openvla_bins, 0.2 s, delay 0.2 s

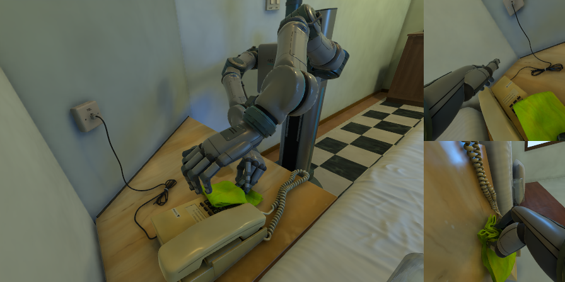R 85 130 531, -41 91 1, 56 26 -79, 6, tips 15 35 122, 21 58 122, 3 54 125, -12 48 120, -28 94 102. L 2 81 392, -15 89 44, 92 -3 38, 0, tips 65 -96 80, 23 -88 110, 5 -92 116, -14 -87 111, -33 -77 96. Camera 404, -9 -87 -49

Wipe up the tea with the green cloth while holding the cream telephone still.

124 103 127 128 128 128 1 128 128 128 128 128 128 128 128 128 128 128 128 128 128 128 128 128 128 128 128 128 0 128 128 128 128 128 128 128 128 128 128 128 128 128 128 128
